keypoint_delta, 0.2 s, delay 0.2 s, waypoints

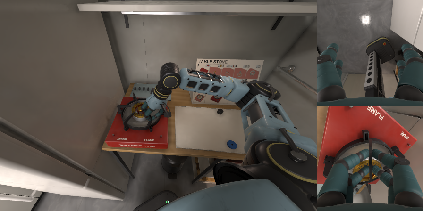R -40 388 319, -35 94 3, -83 -29 -47, 0, tips 19 -7 131, 19 9 130, -19 9 130, -19 -7 130. L -458 266 -190, -4 100 -7, 13 8 99, 112, tips 19 66 131, 19 -66 131, -19 -66 131, -19 66 131. Base. Head -26 45. Camera 1399, 0 71 70, 100 0 0

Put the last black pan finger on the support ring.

R504502498496499498504501502t500513494i500478488m500478488r500522488 L501500500499499500499499500 B500500499 E497500
